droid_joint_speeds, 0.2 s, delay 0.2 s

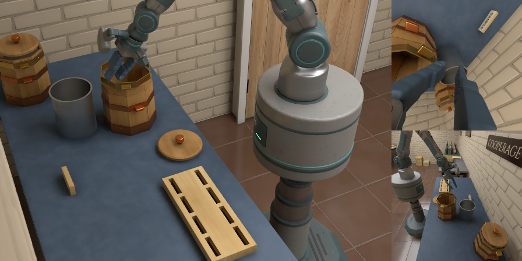R joints 11 26 115 -1 7 54, 636 -117 280, 52 -10 -85, 78 47 42, 23. Torso joints 266. Base. Camera 594 1375 1247, -12 -77 -63, -99 16 -1

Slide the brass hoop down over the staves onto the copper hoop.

[-0.05, 0.03, 0.49, 0.09, -1.19, 0.37, 0.74, 0.000, 0.000, 0.000, 0.00]
